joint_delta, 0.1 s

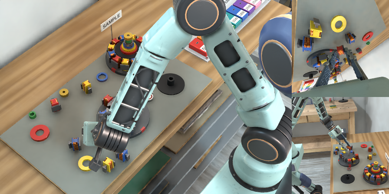R joints -9 30 38 130 -88 54 -18, 458 163 74, 57 -29 -77, 65 72 22, 34. Torso joints 306. Base. Camera -117 623 1106, 41 -49 -77, -77 -64 0

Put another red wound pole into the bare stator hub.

R582459526483588405398466 B500500500
